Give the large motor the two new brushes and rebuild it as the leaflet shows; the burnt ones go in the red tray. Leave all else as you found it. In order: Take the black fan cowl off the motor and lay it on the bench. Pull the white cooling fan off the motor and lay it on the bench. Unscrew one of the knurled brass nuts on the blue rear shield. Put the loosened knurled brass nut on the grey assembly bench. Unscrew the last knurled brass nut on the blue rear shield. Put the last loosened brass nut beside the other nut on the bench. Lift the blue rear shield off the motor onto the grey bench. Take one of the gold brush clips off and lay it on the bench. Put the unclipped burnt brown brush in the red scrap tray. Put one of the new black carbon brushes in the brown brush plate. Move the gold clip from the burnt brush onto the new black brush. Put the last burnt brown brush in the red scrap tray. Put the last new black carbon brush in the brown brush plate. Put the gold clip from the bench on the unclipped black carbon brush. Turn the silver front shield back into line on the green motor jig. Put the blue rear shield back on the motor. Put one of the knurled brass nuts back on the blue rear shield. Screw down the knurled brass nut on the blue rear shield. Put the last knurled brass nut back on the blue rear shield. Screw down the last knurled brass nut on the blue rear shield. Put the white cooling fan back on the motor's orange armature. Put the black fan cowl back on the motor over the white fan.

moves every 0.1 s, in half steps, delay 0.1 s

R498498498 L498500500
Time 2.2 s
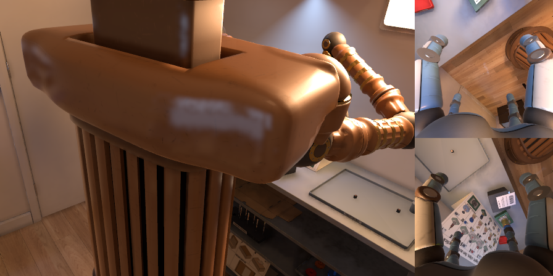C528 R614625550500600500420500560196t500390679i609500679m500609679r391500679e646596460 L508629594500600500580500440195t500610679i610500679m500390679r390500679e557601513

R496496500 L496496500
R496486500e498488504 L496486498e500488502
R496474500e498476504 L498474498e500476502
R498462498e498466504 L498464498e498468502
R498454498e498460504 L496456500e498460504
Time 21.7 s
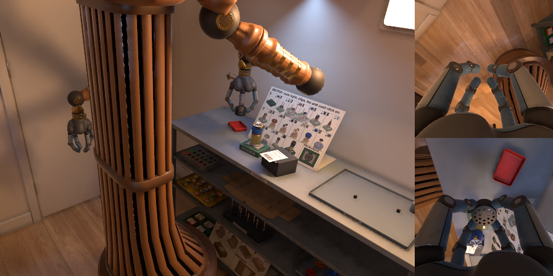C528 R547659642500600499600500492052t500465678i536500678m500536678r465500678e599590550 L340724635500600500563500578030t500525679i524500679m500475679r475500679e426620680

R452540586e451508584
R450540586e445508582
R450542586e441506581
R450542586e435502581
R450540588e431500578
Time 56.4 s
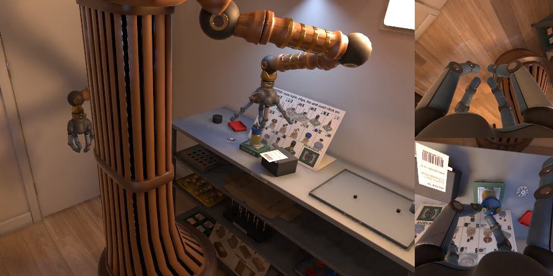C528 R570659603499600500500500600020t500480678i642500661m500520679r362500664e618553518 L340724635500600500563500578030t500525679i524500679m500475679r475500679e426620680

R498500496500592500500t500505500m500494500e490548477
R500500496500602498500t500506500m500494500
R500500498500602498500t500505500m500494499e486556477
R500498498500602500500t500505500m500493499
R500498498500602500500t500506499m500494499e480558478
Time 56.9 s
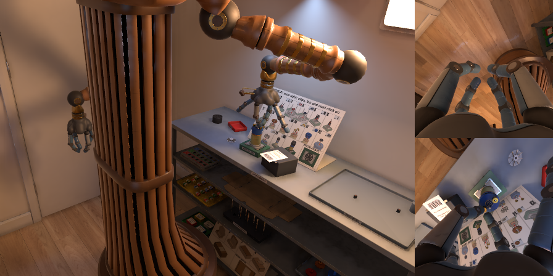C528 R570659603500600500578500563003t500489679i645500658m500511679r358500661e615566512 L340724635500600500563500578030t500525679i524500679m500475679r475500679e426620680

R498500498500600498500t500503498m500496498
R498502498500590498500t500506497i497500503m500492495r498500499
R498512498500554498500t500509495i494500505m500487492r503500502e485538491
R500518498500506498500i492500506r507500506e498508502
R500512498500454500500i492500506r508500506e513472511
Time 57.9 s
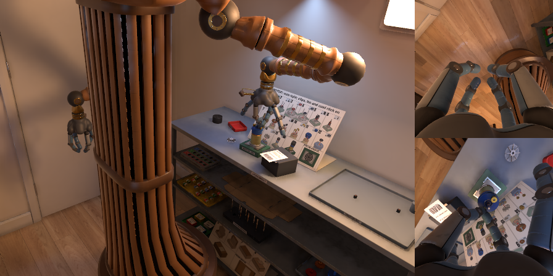C528 R570661603500600500571499570000t500492679i629500669m499506677r372500671e615567512 L340724635500600500563500578030t500525679i524500679m500475679r475500679e426620680

R498510496498396502500i493500504e513446531
R498510496498398500500i493500504e511448531
R499502494500428500500i494500503r501500500e506462521
R499492494500470502500i494500503
R498490496500522502500r501500500
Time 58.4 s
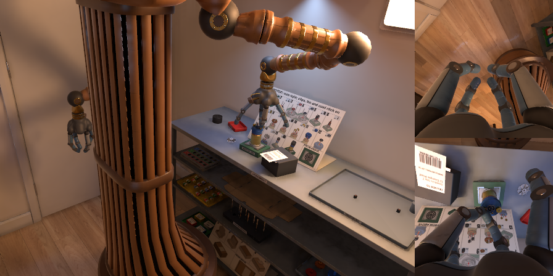C528 R570660603500600500499500600000t500493678i619500675m499507678r379500675e618552519 L340724635500600500563500578030t500525679i524500679m500475679r475500679e426620680

R500492498500570500500r503500501e493534485
R498498496500596500500r504500501e490548479
R498500496500602500500r504500501
R498500498500602500500r502500501e486558477
R500500498500602500500
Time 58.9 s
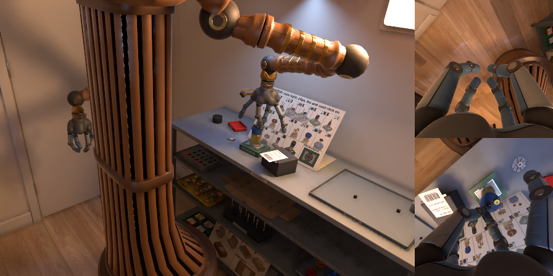C528 R570659603499600500567500574000t500493678i616500677m500507678r384500677e616562513 L340724635500600500563500578030t500525679i524500679m500475679r475500679e426620680

R500500498500602500500e480560478
R498498498500602498500
R498504498500584498500e479552486
R498514498500544500500
R500518498500496500500
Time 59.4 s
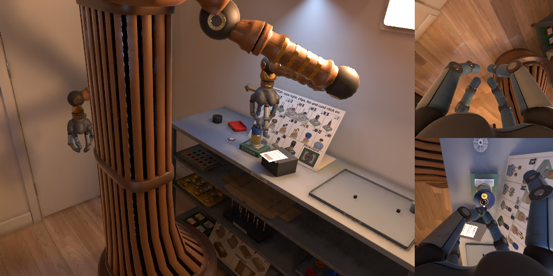C528 R570660603500600500600500497000t500493678i616500677m500507678r384500677e611578508 L340724635500600500563500578030t500525679i524500679m500475679r475500679e426620680

R498512498500444500500e515468513
R496510498500408500500e524444522
R498510498500396500500e522442526
R498510496500396500500e520440526
R498510496500396502500e516444529
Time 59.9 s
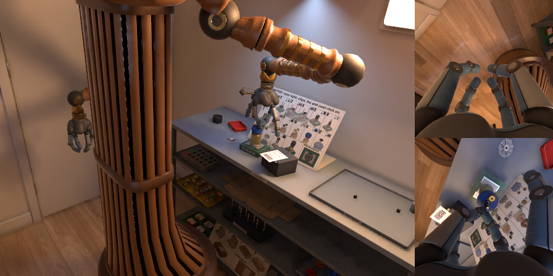C528 R570661603500600501581499558000t500492679i616500677m499506677r384500677e614569511 L340724635500600500563500578030t500525679i524500679m500475679r475500679e426620680

R498510496498396502500e514448529
R498510496498396500500e511448535
R499508494500400500500t500508496m501491495e509446531
R499500494500434502500t500506497i504500498m501494497r496500498
R499492494498480502500t500505497i508500497r492500496
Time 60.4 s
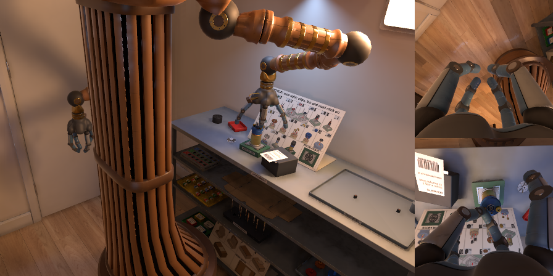C528 R570660603500600500503500600000t500492679i616500677m499507677r384500677e618552519 L340724635500600500563500578030t500525679i524500679m500475679r475500679e426620680

R498490496500534500500i509500496r491500495
R500492498500578500500t500506496m500491495e494538481
R500498496500598500500t500507496i500500499m500490495r499500499e490552477
R498500498500602500500t500508496i497500501m500489494r503500502
R498500498500602500500t500508495i495500503m500488493r505500503e486558475
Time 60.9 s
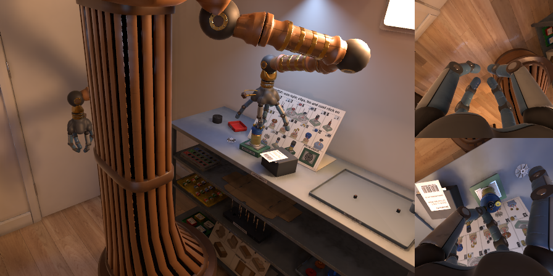C528 R570659603500600500554500584000t500492679i624500673m500507678r376500672e617557515 L340724635500600500563500578030t500525679i524500679m500475679r475500679e426620680

R500500498500602500500i495500503r506500503
R500500498500602498500i495500503r505500502e482558478
R498500498500600498500r504500502
R498506498500578498500i497500501e483546487
R498516498500536500500
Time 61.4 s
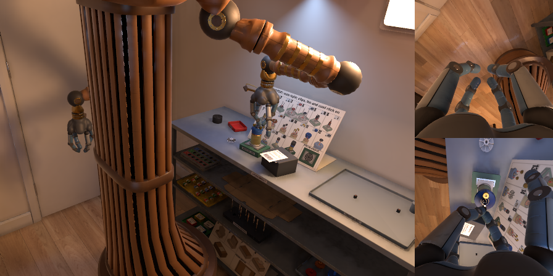C528 R570659603500600500600500504000t500492678i617500677m500507678r383500676e612574509 L340724635500600500563500578030t500525679i524500679m500475679r475500679e426620680

R498516498500484500500
R498510498500434500500t500509495r501500500
R498510498500406500500e522444524
R498510498500396500500e522438530
R498510496500394502500e518440528
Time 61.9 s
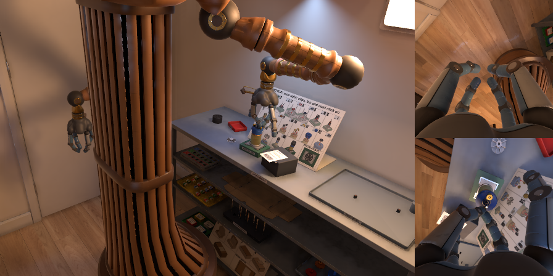C528 R570661603500600500590499544000t500491679i616500677m499505677r385500677e614570511 L340724635500600500563500578030t500525679i524500679m500475679r475500679e426620680

R498510496500396502500e516442527
R498510496500396502500e512448529
R498510496500396500500e509450531
R499508494500406500500e508452527
R499498494498444500500
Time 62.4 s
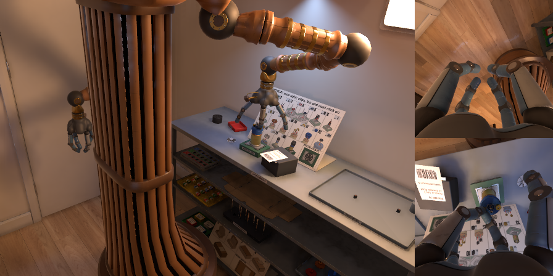C528 R570661603500600501514499599000t500492679i616500677m499505677r385500677e618553518 L340724635500600500563500578030t500525679i524500679m500475679r475500679e426620680

R499490494498480500500
R498490496
hold
hold
hold
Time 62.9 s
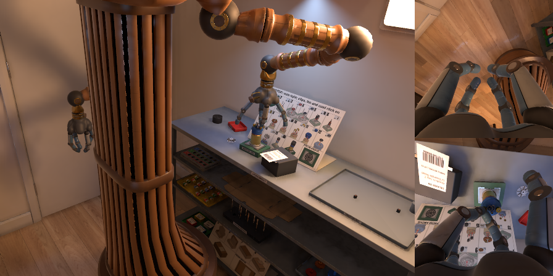C528 R570659603500600500498500600000t500492679i616500677m500506678r385500677e619548520 L340724635500600500563500578030t500525679i524500679m500475679r475500679e426620680

R500500498500544500500
R500500498500586500500e494548475
R500500498502600500500e492550473
R500498498502602500500
R498498498500602500500e486560475
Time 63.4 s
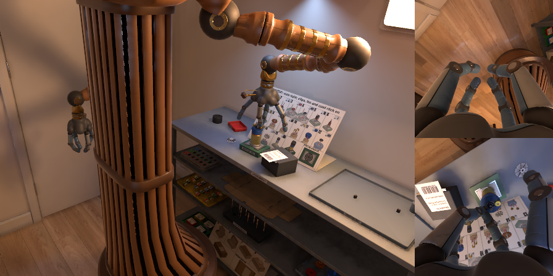C528 R570659603500600500556500583000t500492679i616500677m500506678r385500677e618556516 L340724635500600500563500578030t500525679i524500679m500475679r475500679e426620680

R498500498500602500500e484558479
R500500498500602498500
R500500498500600500500e480560480
R498508498500574500500
R498516498500532498500
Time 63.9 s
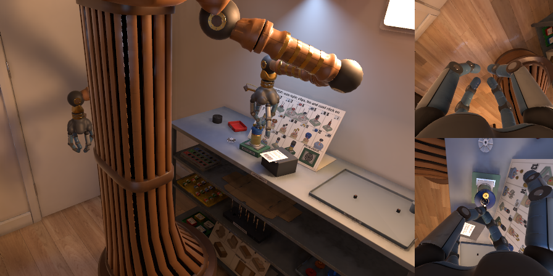C528 R570659603499600500600501503000t500492679i616500677m500506678r385500677e613573509 L340724635500600500563500578030t500525679i524500679m500475679r475500679e426620680

R498516498500480498500
R498510498502430500500t500509495e514458519
R498510498500402500500e522440526
R498510498500396500500e520440530
R498510498500396502500e516444529
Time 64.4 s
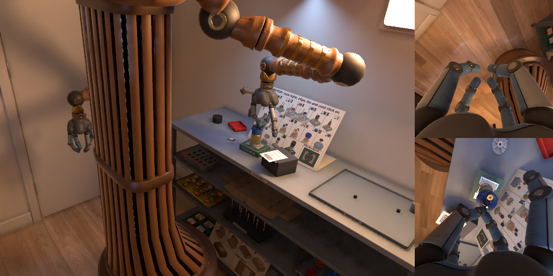C528 R570661603501600500589499546000t500492679i616500677m499506677r385500677e615568511 L340724635500600500563500578030t500525679i524500679m500475679r475500679e426620680

R498510496500396502500e514444527
R498510496500396500500e512446529
R498510496498396500500e509450533
R498506496498408502500e505456531
R498498496500448502500
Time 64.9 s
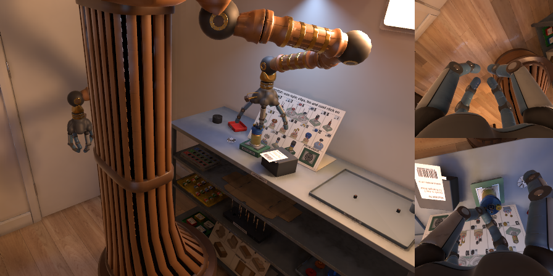C528 R570661603500600500513500599000t500492679i616500677m499506677r385500677e618552519 L340724635500600500563500578030t500525679i524500679m500475679r475500679e426620680

R498490496500496500500
R498490496500548500500
R498494496500586500500e496538478
R498498496500600500500
R500500498500602500500e490552475
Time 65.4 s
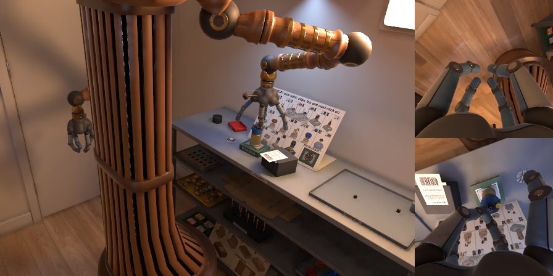C528 R570659603500600500542500591000t500492679i616500677m500506678r385500677e618553518 L340724635500600500563500578030t500525679i524500679m500475679r475500679e426620680

R500500498500602500500
R500500498500602500500e486556477
R498500498500600498500
R498500496500598498500
R498508498500566500500e485542487
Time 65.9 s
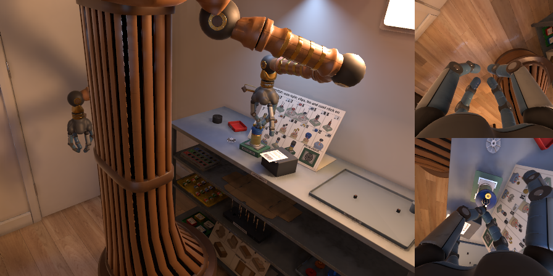C528 R570659603500600500599500516000t500492679i616500677m500506678r385500677e615568511 L340724635500600500563500578030t500525679i524500679m500475679r475500679e426620680

R500518498
R500516498500468498500
R498510498500422500500e516458519
R498510498500400500500e520442526
R498510498500396500500e518442528
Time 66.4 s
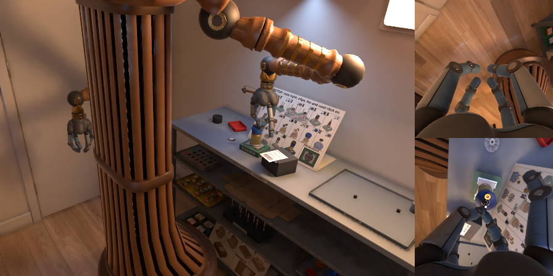C528 R570661603500600500595500532000t500492679i616500677m499506677r385500677e614569511 L340724635500600500563500578030t500525679i524500679m500475679r475500679e426620680

R498510496500396502500e514446529
R498510496500396502500e511446531
R498510496500396500500e509448533
R498510496500396500500e507448535
R498506496498416500500e506460525
